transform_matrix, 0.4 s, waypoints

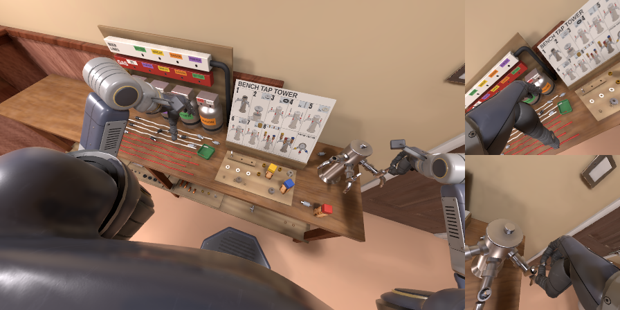R 521 -417 1024, 7 -4 -100, 92 -38 8, 0, tips 18 36 106, 19 54 108, 7 45 63, -10 42 56, -22 42 51. L 382 295 1131, 0 0 -100, -100 0 0, 96, tips 15 12 123, 21 -106 124, 4 -106 125, -13 -107 122, -28 -104 102. Base. Camera 98 23 1508, 50 18 -85, 33 -94 0
right matrix: 0.382 0.921 0.072 0.521 0.924 -0.380 -0.044 -0.417 -0.013 0.084 -0.996 1.024; gripper: 0.000; thumb: 0.018 0.036 0.106; index: 0.019 0.054 0.108; middle: 0.007 0.045 0.063; ring: -0.010 0.042 0.056; little: -0.022 0.042 0.051
left matrix: 0.000 -1.000 -0.002 0.382 -1.000 0.000 -0.001 0.295 0.001 0.002 -1.000 1.131; gripper: 0.096; thumb: 0.015 0.012 0.123; index: 0.021 -0.106 0.124; middle: 0.004 -0.106 0.125; ring: -0.013 -0.107 0.122; little: -0.028 -0.104 0.102
base: 0.000 0.000 0.000

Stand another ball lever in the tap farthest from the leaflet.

right matrix: 0.383 0.921 0.073 0.521 0.924 -0.380 -0.044 -0.418 -0.013 0.084 -0.996 1.018; thumb: 0.020 0.042 0.103; index: 0.020 0.047 0.104; ring: -0.011 0.043 0.055
left matrix: 0.000 -1.000 -0.002 0.382 -1.000 0.000 0.000 0.295 0.000 0.002 -1.000 1.131
